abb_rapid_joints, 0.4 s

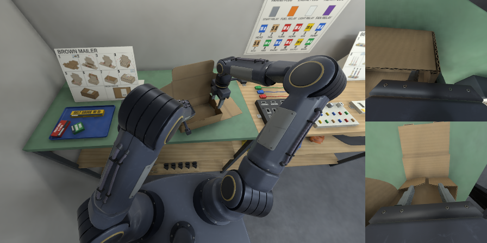R joints 18 35 21 86 -36 64 -85, 519 -280 84, 1 0 -100, -98 -20 -1, 63. L joints -63 59 -32 100 -26 26 74, 479 -50 23, 46 11 -88, -18 98 3, 31. Torso joints 510. Base. Head -9 56. Camera 40 -12 652, 55 -9 -83, -16 -99 0
T_ROB_R: MoveAbsJ [18.5,35.2,21.0,86.1,-36.1,64.5,-85.5], vmax, fine, tool0;
T_ROB_R: g_MoveTo 62.7;
T_ROB_L: MoveAbsJ [-63.0,58.9,-31.7,99.6,-25.8,26.0,73.7], vmax, fine, tool0;
T_ROB_L: g_MoveTo 30.6;
Set_torso [510.0];
Set_base [0.0,0.0,0.0];
Set_head [-9.0,56.1];

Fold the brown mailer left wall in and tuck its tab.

T_ROB_R: MoveAbsJ [19.2,33.2,18.9,83.1,-33.1,67.8,-79.3], vmax, fine, tool0;
T_ROB_R: g_MoveTo 23.5;
T_ROB_L: MoveAbsJ [-63.8,60.2,-32.9,100.0,-26.2,24.4,74.9], vmax, fine, tool0;
Set_head [-9.2,56.1];
